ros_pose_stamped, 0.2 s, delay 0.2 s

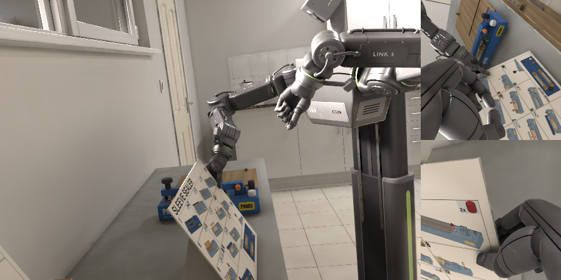R 540 -22 176, 16 83 -54, 74 -46 -49, 0, tips 13 32 104, 19 43 104, 7 43 105, -9 34 48, -18 34 43. L 471 270 367, 57 -2 -82, 34 92 21, 0, tips 15 -31 91, 16 -48 92, 6 -37 62, -8 -34 56, -18 -33 50. Base. Camera 1009 1031 535, -40 -90 -18, -90 42 -13
right_pose: {position: {x: 0.5405, y: -0.0220, z: 0.1762}, orientation: {x: -0.814, y: -0.328, z: -0.259, w: 0.405}}
right_gripper: {position: 0.0000}
right_thumb: {thumb_x: 0.0130, thumb_y: 0.0323, thumb_z: 0.1041}
right_index: {index_x: 0.0191, index_y: 0.0434, index_z: 0.1044}
right_middle: {middle_x: 0.0066, middle_y: 0.0427, middle_z: 0.1050}
right_ring: {ring_x: -0.0086, ring_y: 0.0343, ring_z: 0.0476}
right_little: {little_x: -0.0178, little_y: 0.0340, little_z: 0.0433}
left_pose: {position: {x: 0.4714, y: 0.2699, z: 0.3671}, orientation: {x: 0.196, y: 0.934, z: 0.049, w: 0.295}}
left_gripper: {position: 0.0000}
left_thumb: {thumb_x: 0.0148, thumb_y: -0.0310, thumb_z: 0.0907}
left_index: {index_x: 0.0160, index_y: -0.0476, index_z: 0.0920}
left_middle: {middle_x: 0.0056, middle_y: -0.0368, middle_z: 0.0624}
left_ring: {ring_x: -0.0085, ring_y: -0.0340, ring_z: 0.0555}
left_little: {little_x: -0.0183, little_y: -0.0332, little_z: 0.0502}
base: {forward: 0.0000, left: 0.0000, turn_left: 0.000}

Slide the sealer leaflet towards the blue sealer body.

right_pose: {position: {x: 0.5209, y: -0.0532, z: 0.1766}, orientation: {x: -0.814, y: -0.327, z: -0.259, w: 0.405}}
right_thumb: {thumb_x: 0.0148, thumb_y: 0.0484, thumb_z: 0.0974}
right_index: {index_x: 0.0178, index_y: 0.0372, index_z: 0.1019}
right_middle: {middle_x: 0.0046, middle_y: 0.0333, middle_z: 0.0995}
right_ring: {ring_x: -0.0088, ring_y: 0.0344, ring_z: 0.0474}
right_little: {little_x: -0.0174, little_y: 0.0341, little_z: 0.0433}
left_pose: {position: {x: 0.4709, y: 0.2695, z: 0.3674}, orientation: {x: 0.196, y: 0.934, z: 0.049, w: 0.295}}
left_thumb: {thumb_x: 0.0148, thumb_y: -0.0311, thumb_z: 0.0907}
left_index: {index_x: 0.0160, index_y: -0.0477, index_z: 0.0921}
left_middle: {middle_x: 0.0055, middle_y: -0.0368, middle_z: 0.0625}
left_ring: {ring_x: -0.0085, ring_y: -0.0340, ring_z: 0.0556}
left_little: {little_x: -0.0182, little_y: -0.0332, little_z: 0.0502}
base: {forward: -0.0001, left: -0.0001, turn_left: 0.000}
